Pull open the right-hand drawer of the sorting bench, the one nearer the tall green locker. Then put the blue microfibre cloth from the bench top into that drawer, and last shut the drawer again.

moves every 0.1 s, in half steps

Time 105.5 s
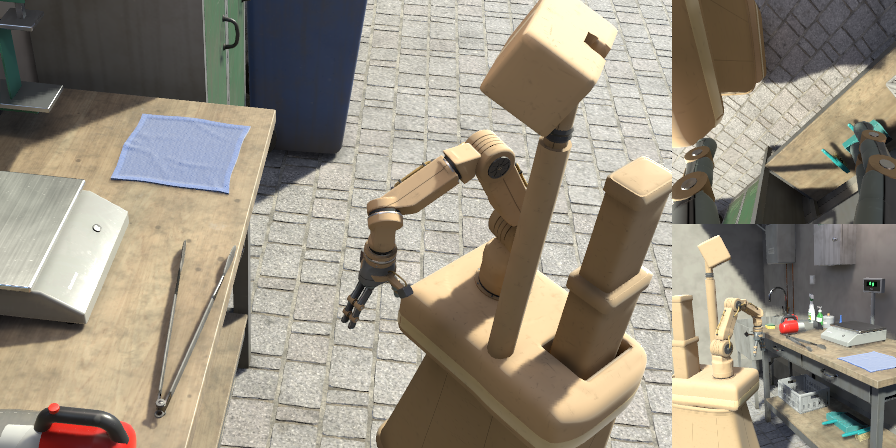C540 R538807551500600500423500436106t500437622i510562623m490562623e584732574

R500500502
R495502510500502504500t500506500i500494500m500494500
R486508521497506510500t500512500i500489500m500489500
R475514534494510518500t500511500i500489500m500489500
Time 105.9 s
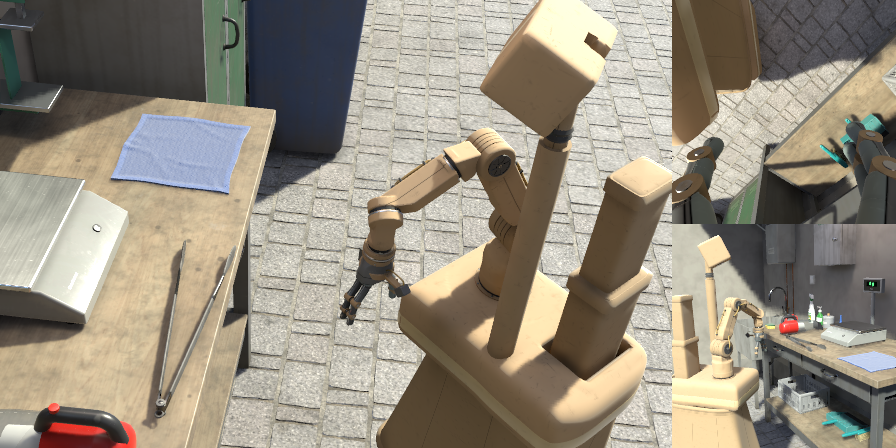C540 R536808554495600499422495438095t500445623i510554624m490554624e584731575

R464518547494516526500t500510499i500490499m500490499
R459522555494520528500t500507499i500490499m500490499
R457524556493522530500t500506500i500489500m500489500
R455524556493524530500t500505500i500488500m500488500
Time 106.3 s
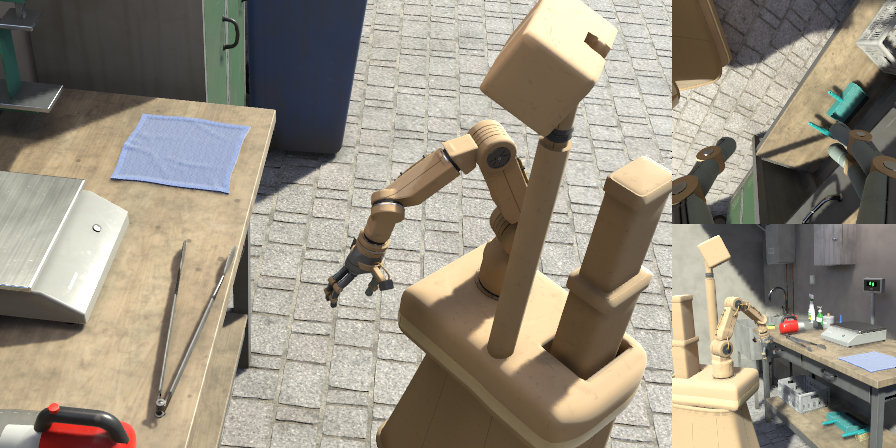C540 R526813565474596496416475451074t500454622i510542623m490542623e585730579

R455524556491524529500t500506500i500488500m500488500
R455524556491524529500t500507500i500488500m500488500
R455524558491524529500t500508500i500489500m500489500
R453526556491522529500t500509500i500495500m500495500
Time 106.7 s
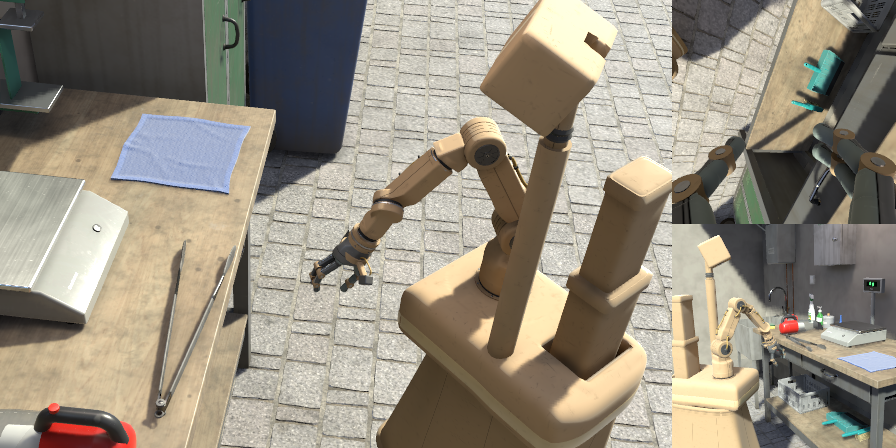C540 R516819577453588496417455469052t500462622i510529623m490529623e582731583

R453526560491522529500t500509500i500496500m500496500
R452526562491522531500t500508500
R452526564489522531500t500503499i500496499m500496499
R452526562489520531500t500513497i500488497m500488497
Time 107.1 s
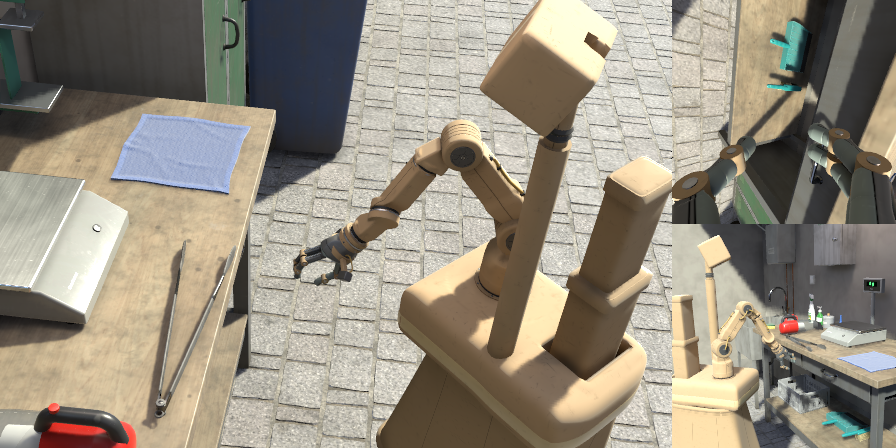C540 R507824588437578499424438484042t500470622i510526623m490526623e574736588

R453526560491518533500t500504500i500499500m500499500
R453526560491518533500t500509499i500495500m500495500
R453526558491516535500t500497501i500505501m500505501
R455526556493514536500t500497501i500504501m500504501
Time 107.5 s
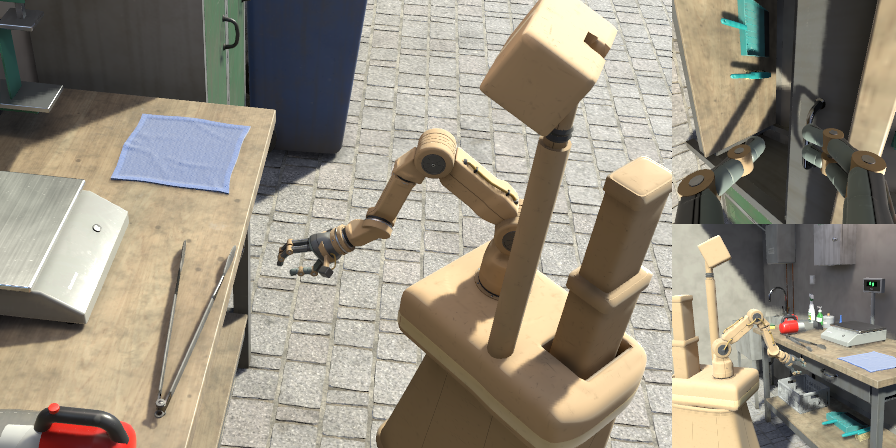C540 R495830602418557504443418499032t500476621i510522623m490522623e564747595

R457526553495512536500
R459526551497508538500
R462524547499506540500
R464522543501506538500
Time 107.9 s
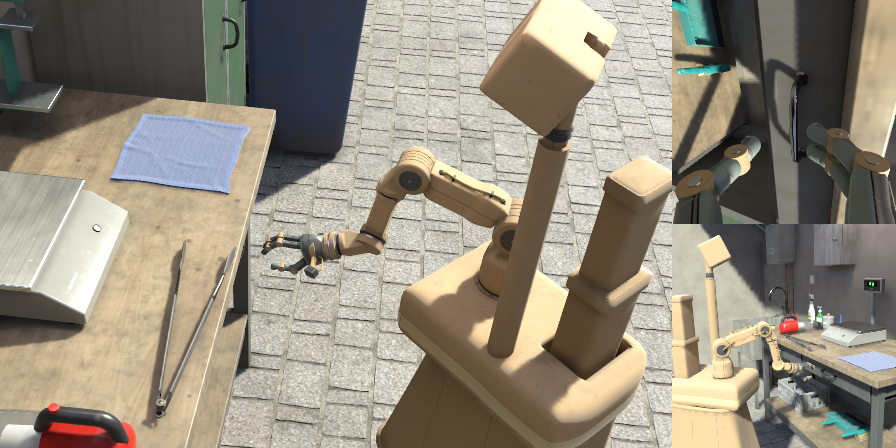C540 R485834612406533508468405503037t500473622i510525623m490525623e556763602

R468522539503504536500
R477518530503502532500
R486510519502500522500
R491506511501500514500
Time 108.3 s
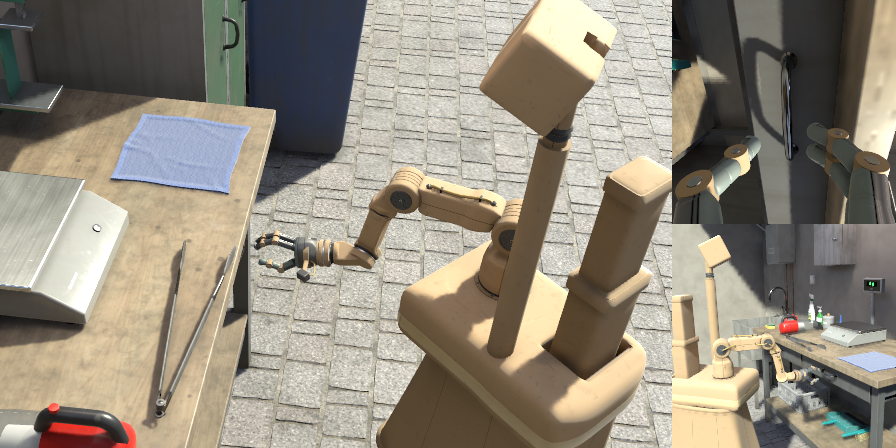C540 R481837618401513509487401502038t500473622i510525623m490525623e554779606

R495504510501500510500
R497504506501500506500
hold
hold
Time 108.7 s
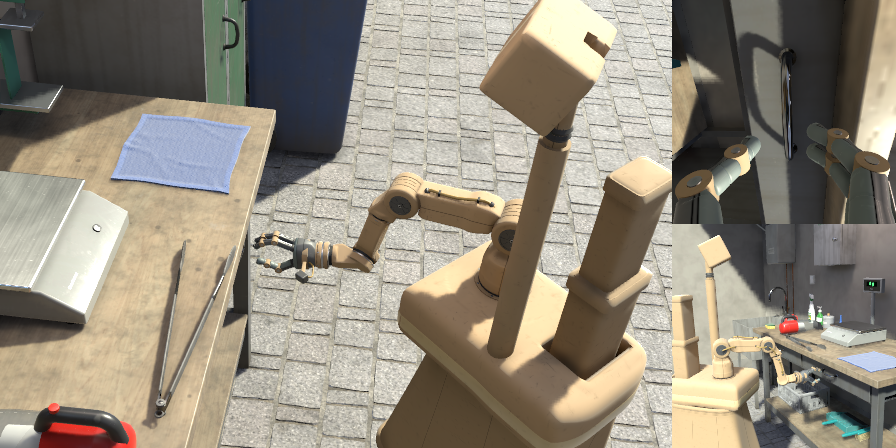C540 R480838619401509509491400501038t500473622i510525623m490525623e554783607

R498498502t500501500i500499500m500499500
R484500503t500505500i500495500m500495500
R467502505
R457502506t500505500i500495500m500495500
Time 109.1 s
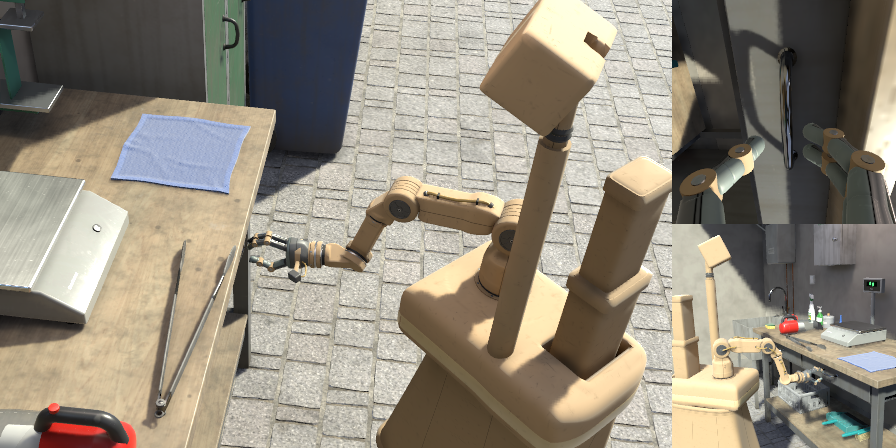C540 R476838619401509509491400501031t500477622i510522623m490522623e554784606

R457502506t500505500i500495500m500495500
R461502505t500505500i500495500m500495500
R470502503t500505500i500495500m500495500
R484500503t500505500i500495500m500495500
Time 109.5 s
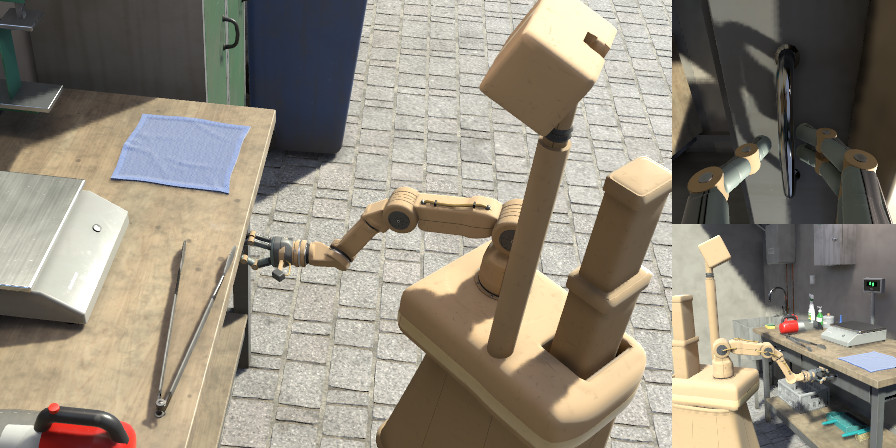C540 R467838620401509509491400501019t500483622i510516623m490516623e554790605

Rt500505500i500495500m500495500
Rt500505500i500495500m500495500
Rt500505500i500495500m500495500
Rt500505500i500494500m500494500
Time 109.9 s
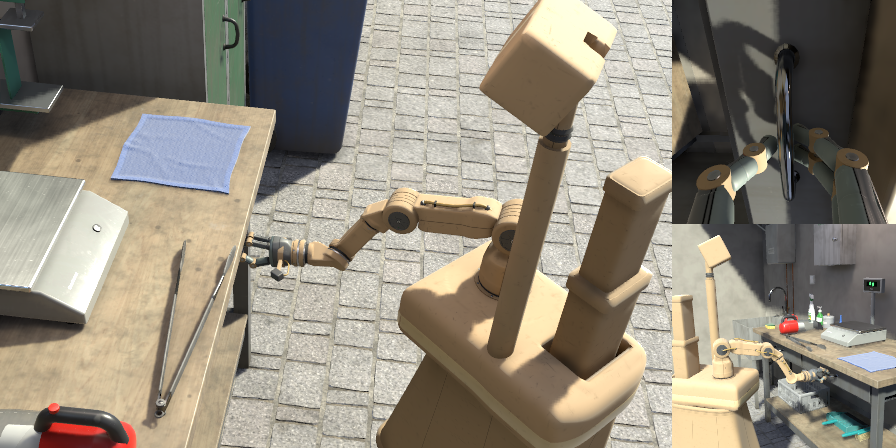C540 R467838620401509509491400501007t500489622i510510623m490510623e554791605

Rt500505500i500494500m500494500
Rt500505500i500494500m500494500
Rt500505500i500495500m500495500
Rt500508496i500493497m500493497
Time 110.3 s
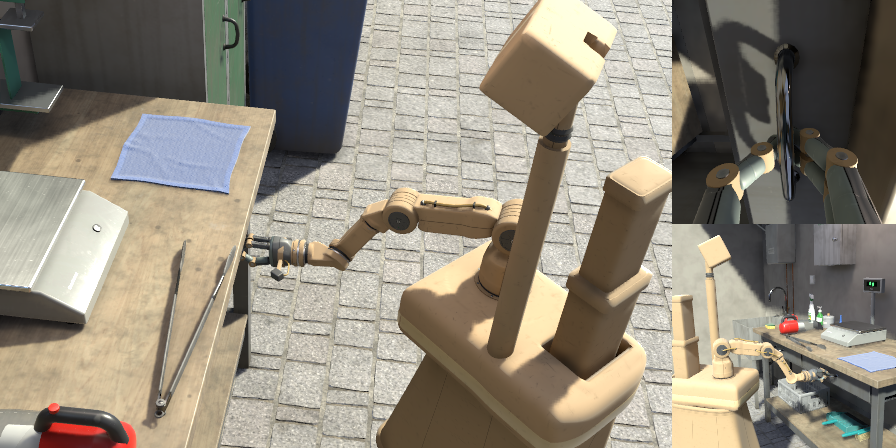C540 R467838620401509509491400501000t500495622i510504624m490504624e554791605

Rt500518489i500485492m500485492
Rt500526481i500478486m500478486
Rt500527479i500477485m500477485
Rt500525481i500479487m500479487
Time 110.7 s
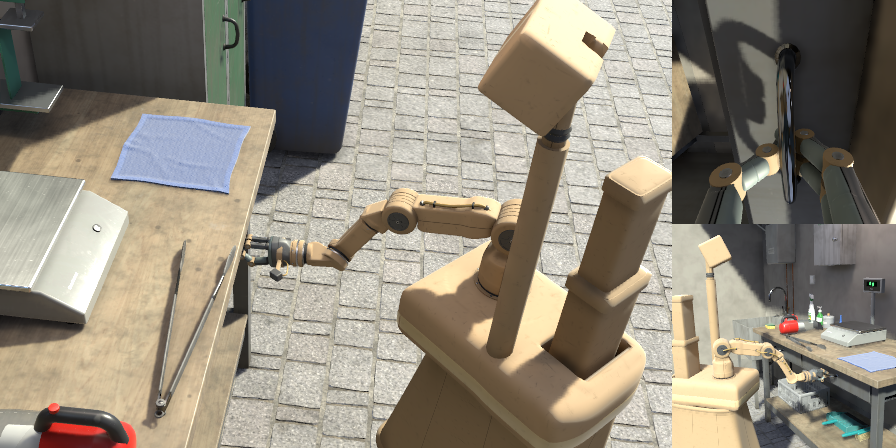C540 R466839620401509509491400501000t500500619i510499621m490499621e554791605

R508498501t500524482
R520498500
R534498499
R547496496i500480487
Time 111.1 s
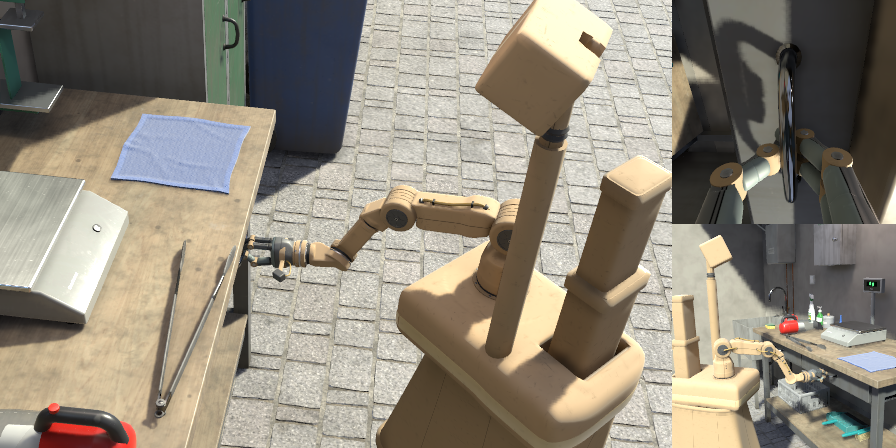C540 R468839620401509509491400501000t500500619i510500621m490500621e554789605

R561496495500500496500
R579496495499498490500
R589498494499498484500
R593498492500496478500
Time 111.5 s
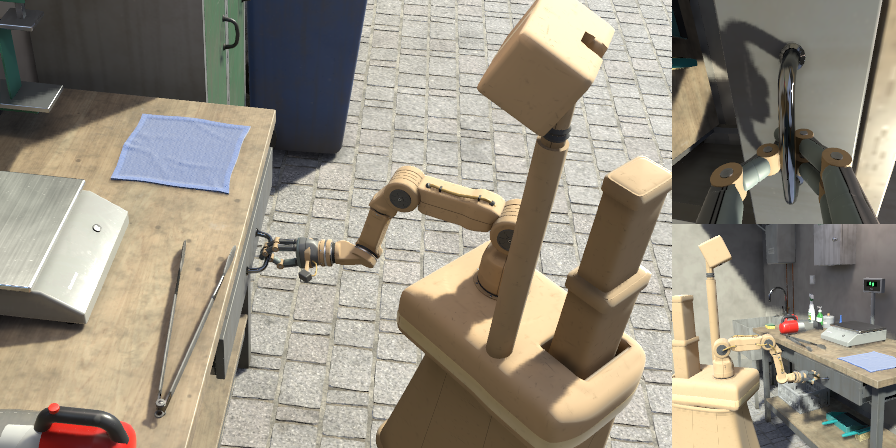C540 R484839619402519508481402501000t500500619i510499621m490499621e555779608

R595496492498492472500
R597496490499490470500
R597496490501490468500
R595496490501490468500
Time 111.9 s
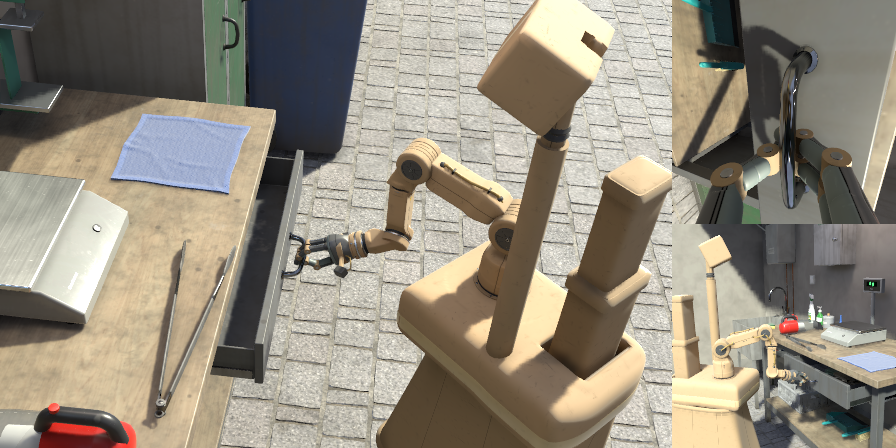C540 R501839617407538503462407500000t500500619i510499621m490497620e560765613

R595496490499488468500
R595496490499488470500
R591496490501490470500
R575496490500492476500m500484489
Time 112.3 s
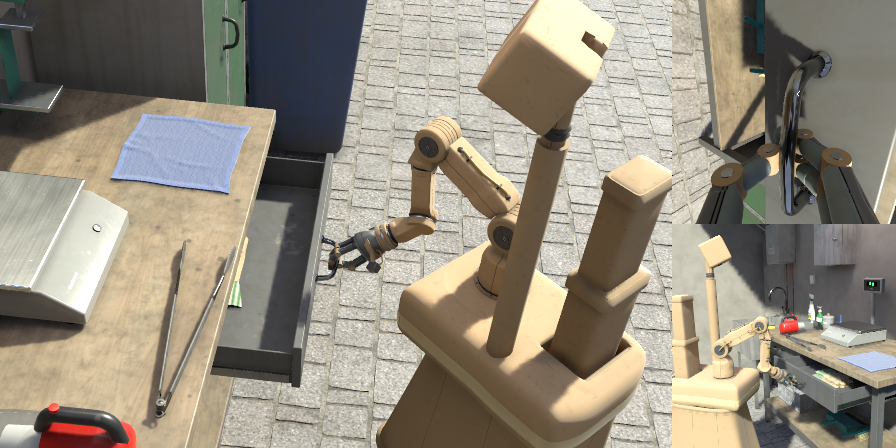C540 R522840615420560496441420496000t500501619i510499621m490495619e568754616

R555494493500494482500
R531494495t500523482m500486490
hold
R508494497
hold
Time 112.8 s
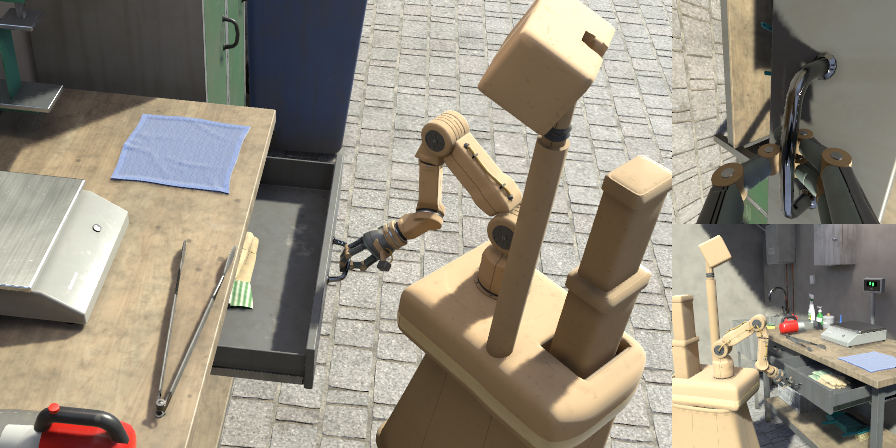C540 R526840615423564494436423496000t500501619i510499621m490495619e571751617

Rt500518488i500485491m500490494
R510492497t500506496i500494497m500496498
Rt500499500i500501500m500501500
R510492497t500499500
R512492497t500499499i500500499m500501499
R512492499t500498499i500500499m500501499
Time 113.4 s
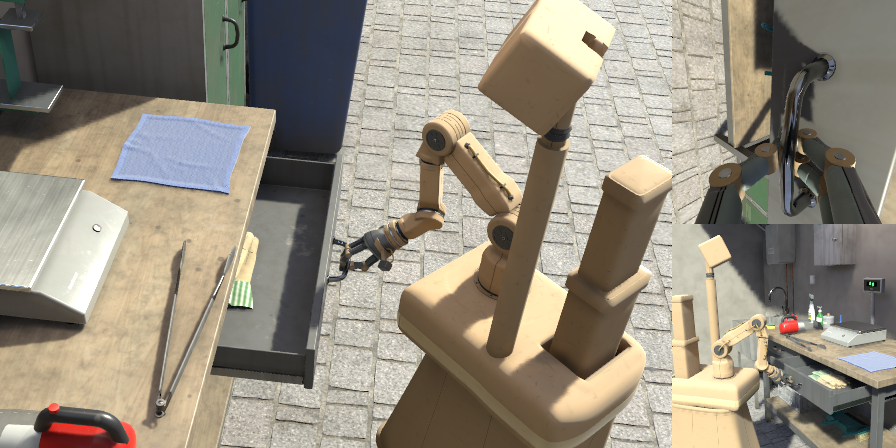C540 R527840614424564494436423495000t500499620i510502622m490497620e572750617

R512490499t500494500i500505499m500507500
R512490499t500486502i500514500m500516502
R512490499t500480502i500522499m500523503
R510492501t500478502i500528499m500527503
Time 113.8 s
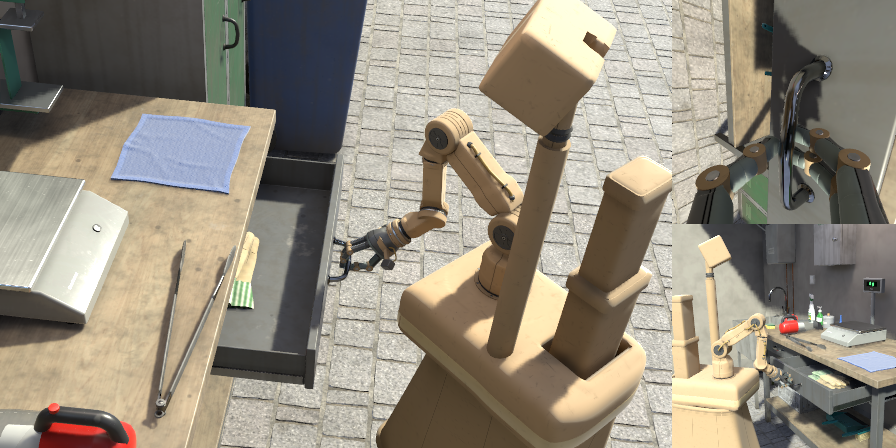C540 R528839614423564494436423495011t500486621i510514622m490510622e573749617

R508492505t500483501i500522499m500522501
R519480512i500509501m500513501
R532464521498502500500i500500501m500505500
R531442531490508503500
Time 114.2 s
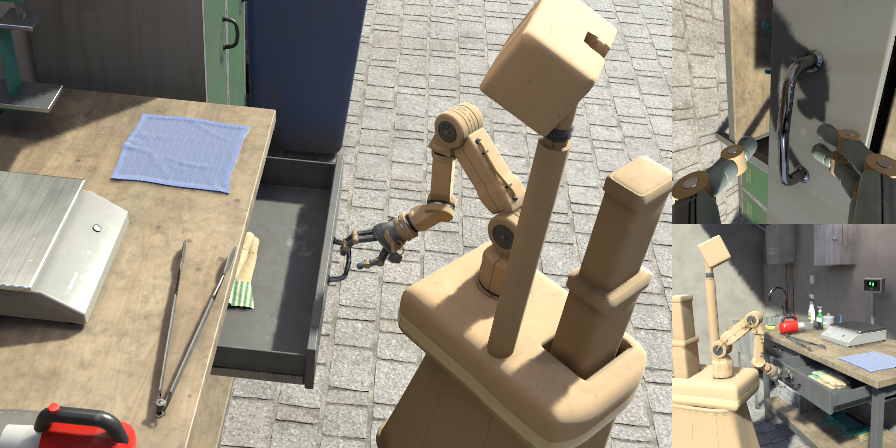C540 R533834617423564494436423496046t500470622i510532622m490530623e578744618

R523426534481514508500
R513420533475520510500
R503420532473522512500
R491430531473522512500
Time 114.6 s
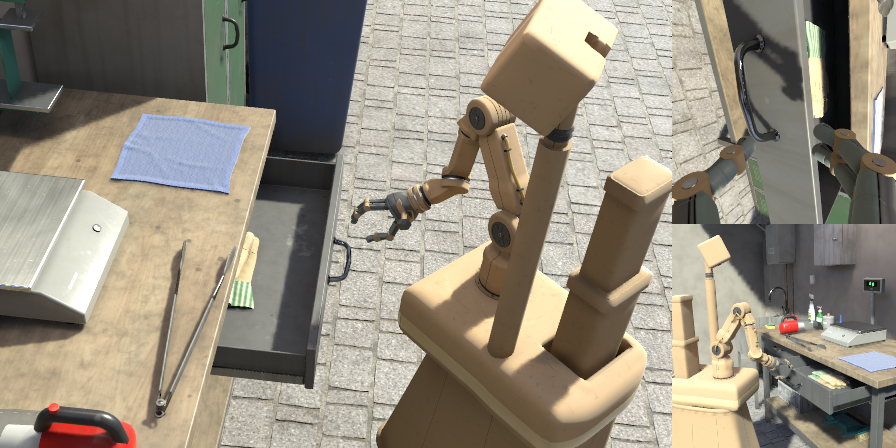C540 R536817623419558495442420517046t500470622i510530623m490530623e591734612

R479442530473522512500
R468454527471524512500
R458464524471524514500
R450474524473522514500
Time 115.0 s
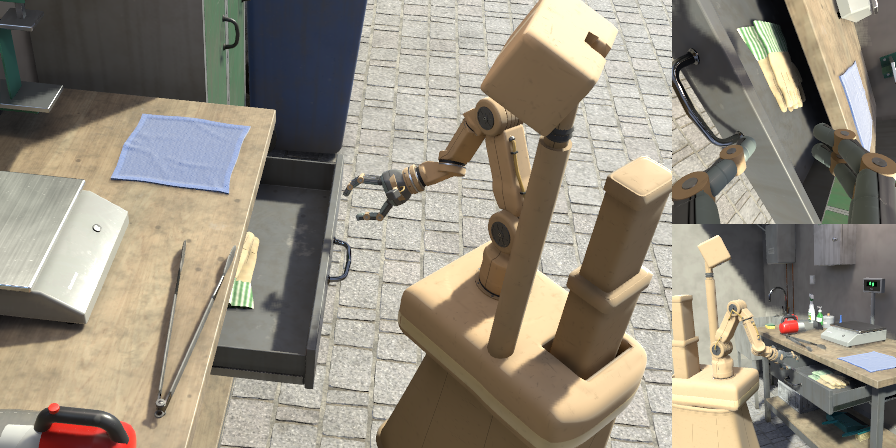C540 R529806629413550498454422544046t500470622i510530623m490530623e593732609

R446482523473522512500
R444484521473524512500
R442486521473524512500
R442486521473522512500
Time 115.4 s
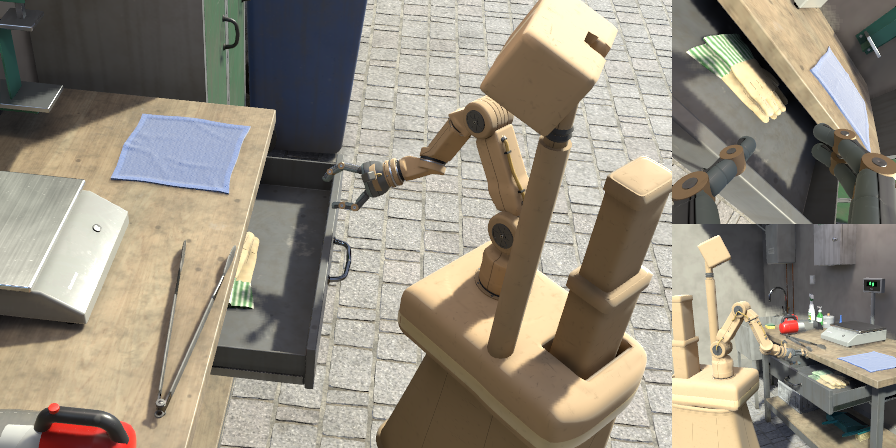C540 R516803634410543504470431565046t500470622i510530623m490530623e587734610

R442486521473522512500
R442486521473524512500
R442486521473524512500
R438488521473524512500
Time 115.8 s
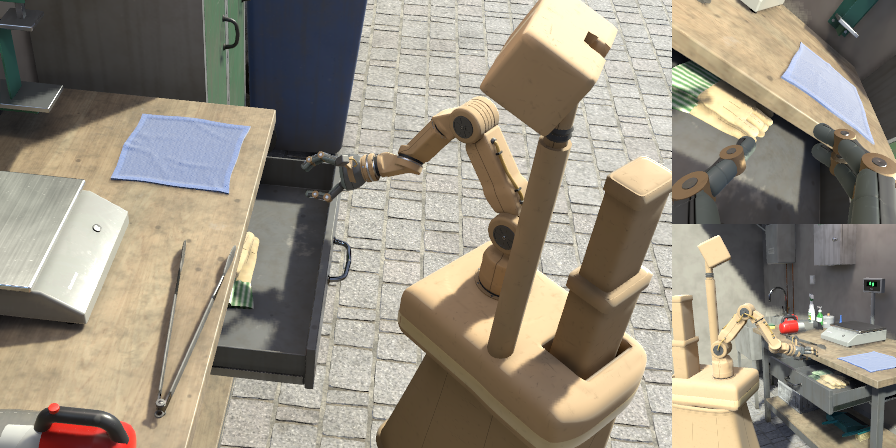C540 R503799638407536511488444582046t500470622i510530623m490530623e581737610

R436490521473524512500
R432492520473524512500
R426496522475524512500
R416500521475522512500
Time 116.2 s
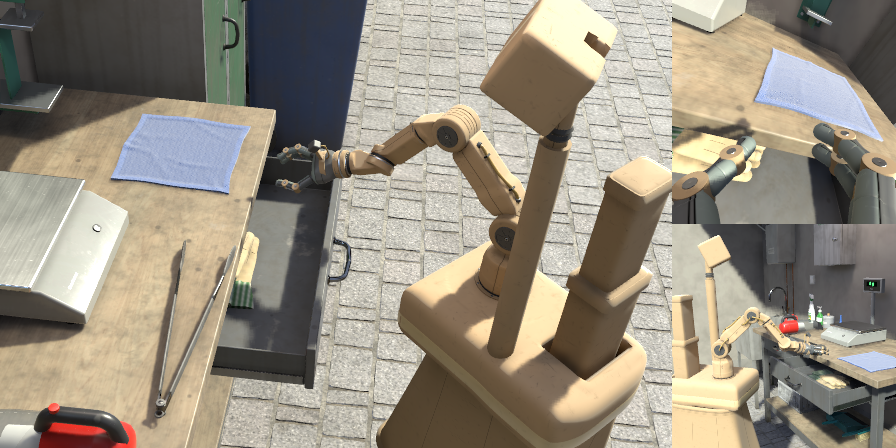C540 R488797642407532520507462592046t500470622i510530623m490530623e573743610

R408506520473522512500
R406512520475520510500
R410518516481518508500
R433516510487514507500
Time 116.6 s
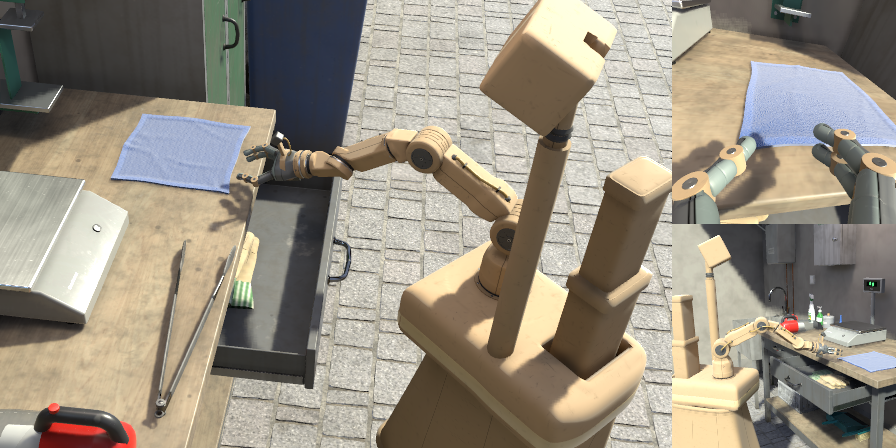C540 R467800647409529528523480595046t500470622i510530623m490530623e562758610

R457512506492508505500
R479506506
R494502503
R500500502500500500500
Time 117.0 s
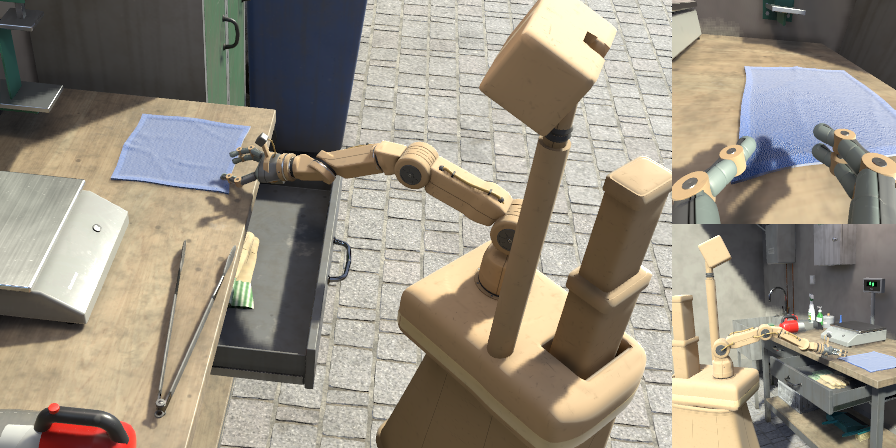C540 R461801647409528530527484595046t500470622i510530623m490530623e558765609

hold
hold
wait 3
R504500502
hold
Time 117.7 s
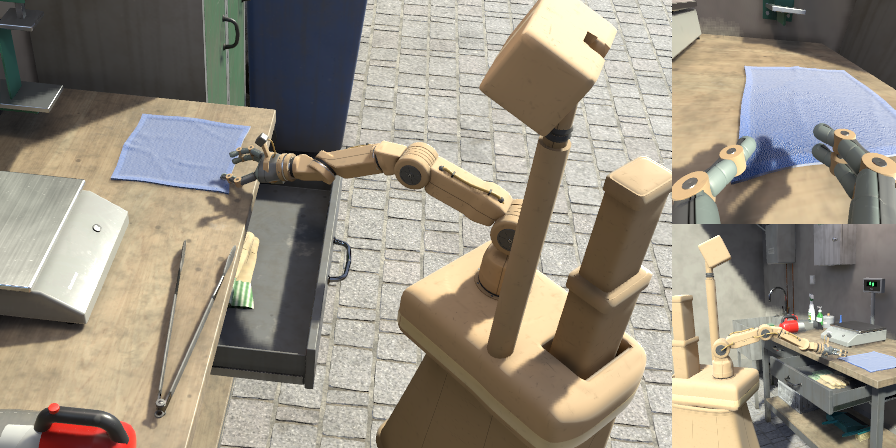C540 R461801647409528530527484595046t500470622i510530623m490530623e558765610

hold
hold
R492508501
R484518503500498502500
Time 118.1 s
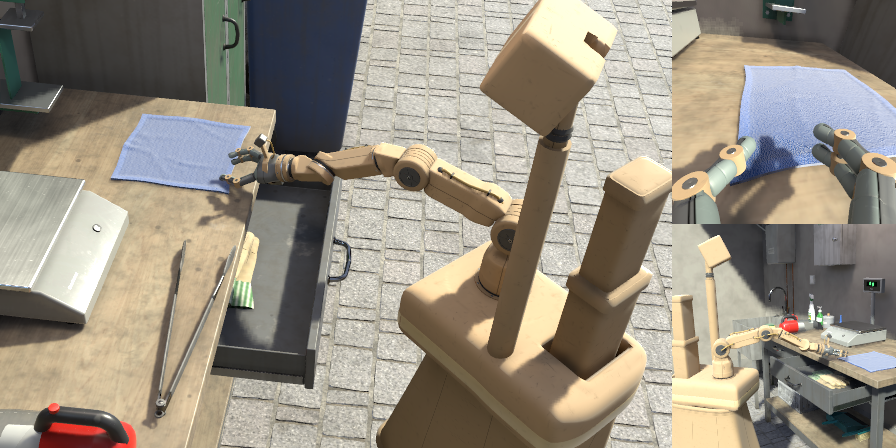C540 R461802648409528530527484595046t500470622i510530623m490530623e558767610

R480524500
R482522500500498500500
R490522501500498500500
R498520502
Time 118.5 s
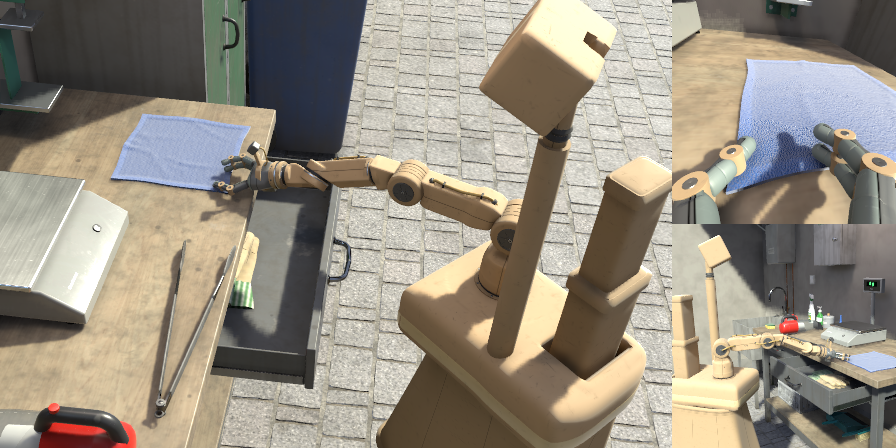C540 R457808648408528529525485595046t500470622i510530623m490530623e556777610

R500512502
R502504502
hold
hold
Rt500502500i500498500m500497500
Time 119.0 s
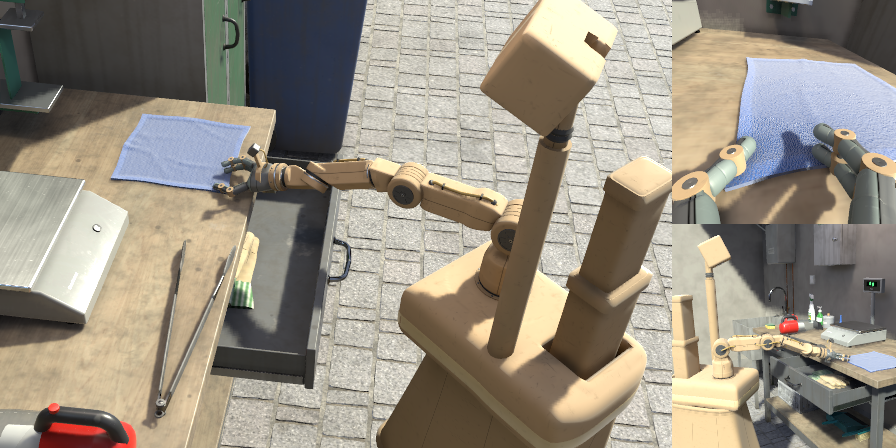C540 R457808647408527529525485595046t500470622i510530623m490530623e556778610

R500504502502500498500t500505500i500495500m500495500
R500504502504500498500
R502504502t500505500i500495500m500495500
R502504502502498498500t500505500i500496500m500495500
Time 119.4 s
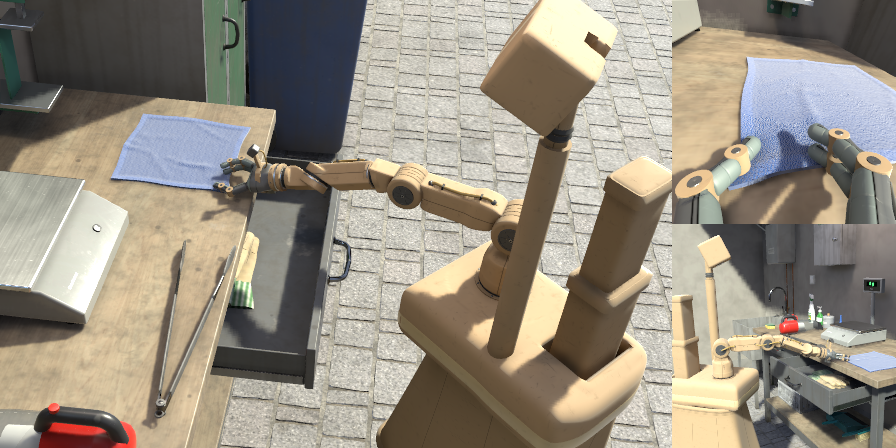C540 R457808647408527529525483595037t500474622i510525623m490526623e556779610

R502504502504498498500t500505500i500496500m500495500
Rt500505500i500496500m500495500
R502504502502500498500t500505500i500496500m500494500
R502504502504500498500t500505500i500496500
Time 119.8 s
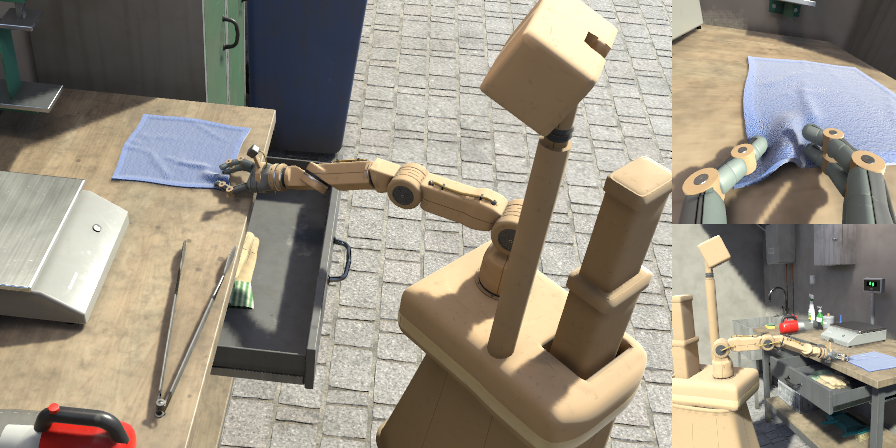C540 R457808647408527529524480595027t500480622i510521623m490522624e556779610

R502504502504498498500t500505500i500496500m500494499
R502504502504498496500t500505500i500496500m500493499
R502504502504498496500t500505500i500496500
R500504502506498499500t500505500i500496500
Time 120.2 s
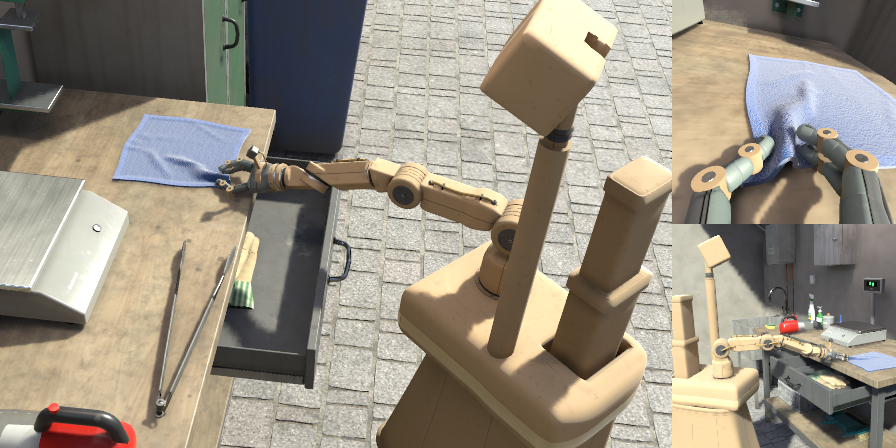C540 R457809647408527529522476595017t500485622i510516623m490518623e556779610

R502504502506498499500t500505500i500496500m500494499
R502504502506498497500t500505500i500496500m500494500
R502502502506498497500t500505500i500496500
R502502500506498499500t500505500i500496500m500494499
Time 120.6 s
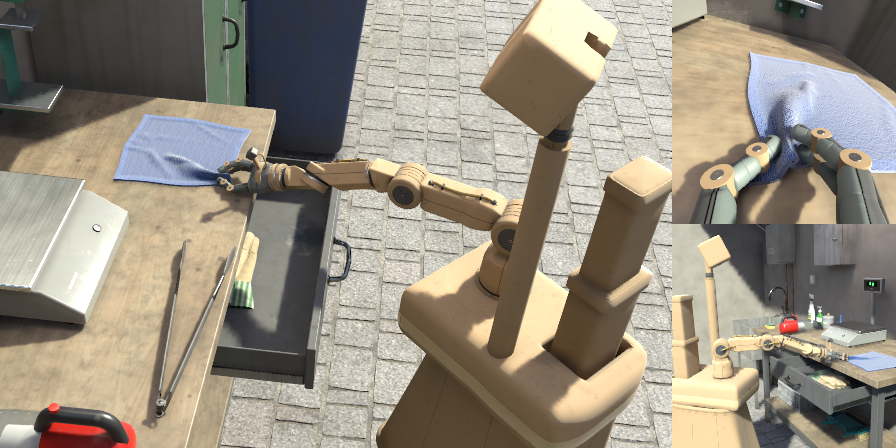C540 R457809647408527529521471593008t500491622i510512623m490515624e556779610

R500504500508498499500t500505500i500496500m500493499
R500502500508498497500t500505500i500496500m500493499
R502502500508498495500t500505500i500496500
R502502502508498497500t500505500i500495500m500493499
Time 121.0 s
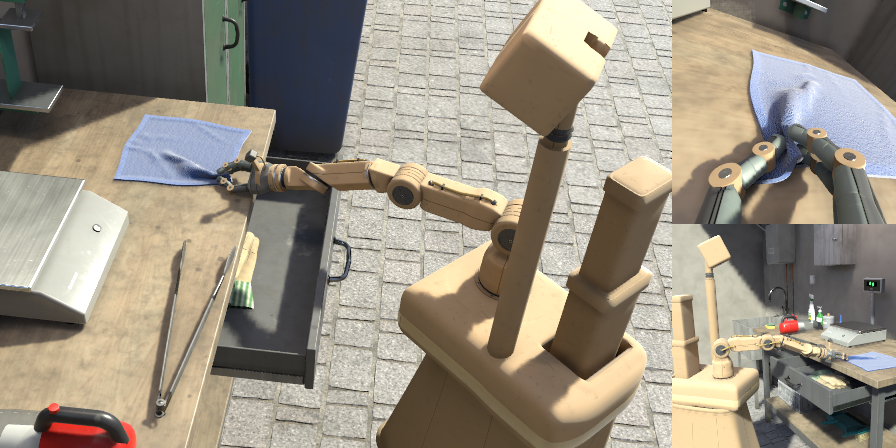C540 R457809647408528529518464592002t500495623i510510624m490513624e556779610

R502502502508498499500t500506500i500494500m500497499
R502502502504498498500t500502499i500493499
Ri500491499
Rt500510495i500491496m500492497
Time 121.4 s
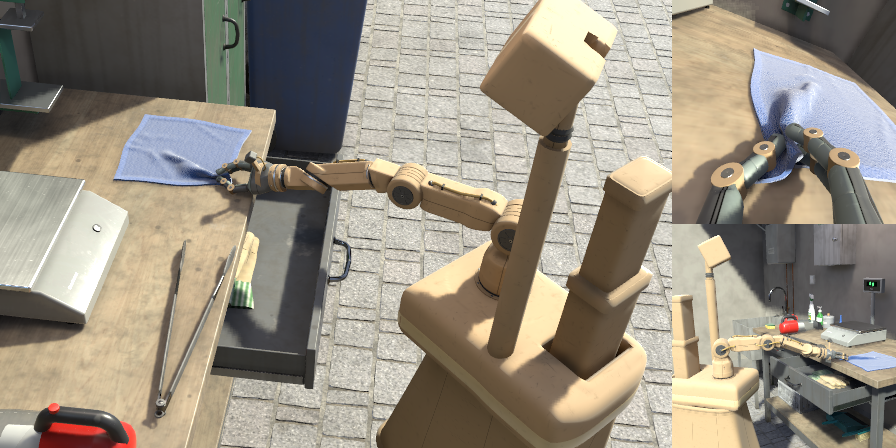C540 R457809647408527529517462591001t500494624i510508625m490513624e556779610

R502498500t500523487i500483491m500482493
R506480501496504498500t500532477i500475484m500474487
R514454499492506495500t500533474i500472483m500473485
R526426500490510495500
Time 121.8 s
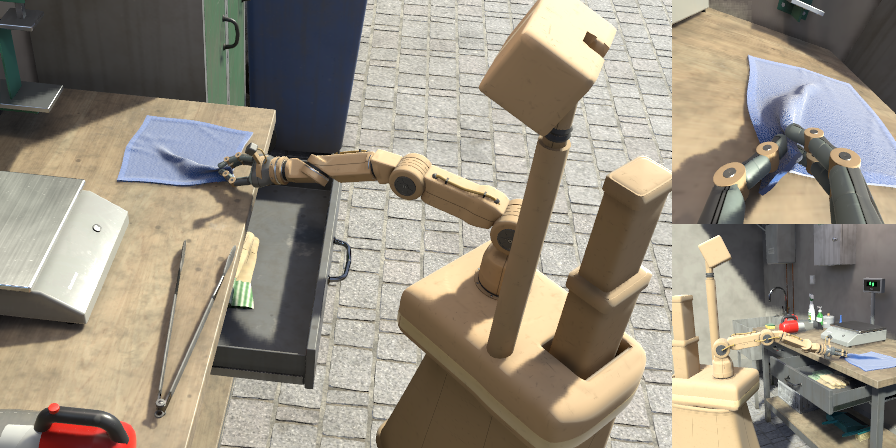C540 R458802647410531531519464591000t500498622i510508624m490509623e556772609

R536408503488512497500t500531475
R542402504488514499500
R546402506488516501500
R550402506490516503500
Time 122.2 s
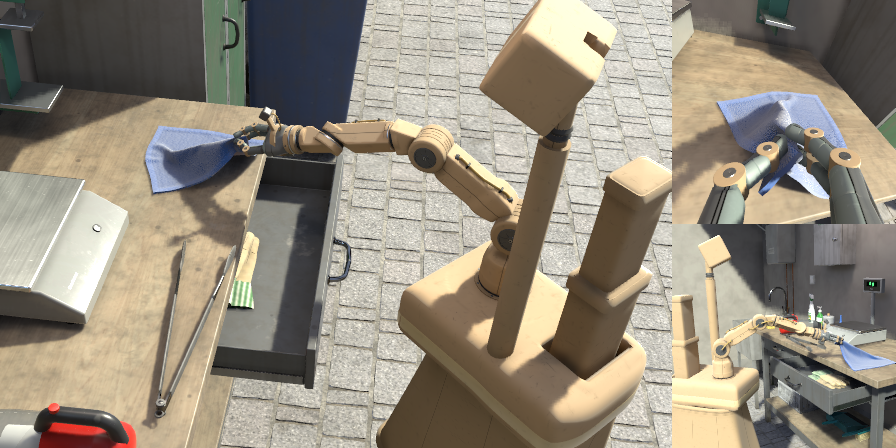C540 R466784648413534537528472592000t500498622i510508624m490509623e563752606

R549404508490514505500
R549404508489514507500
R549404508489514509500
R549404508489512511500
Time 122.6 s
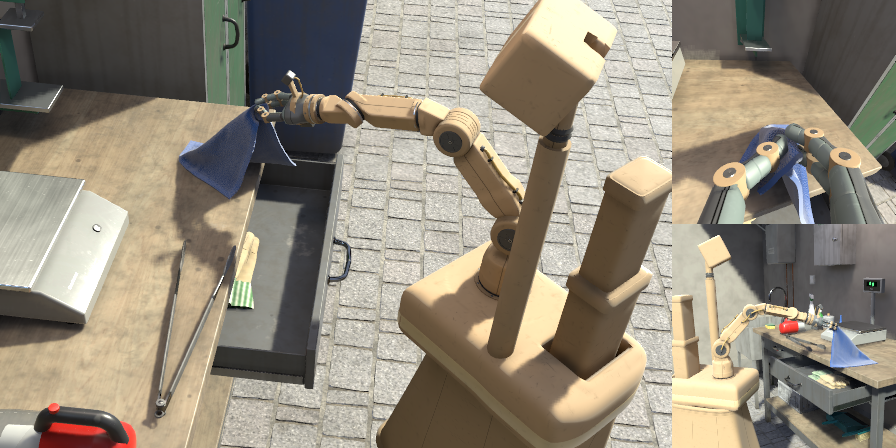C540 R479760649416532544540482590000t500498622i510508624m490509623e574739602

R549404508491512513500
R549406508491512513500
R551406508491510515500
R549410508492510517500
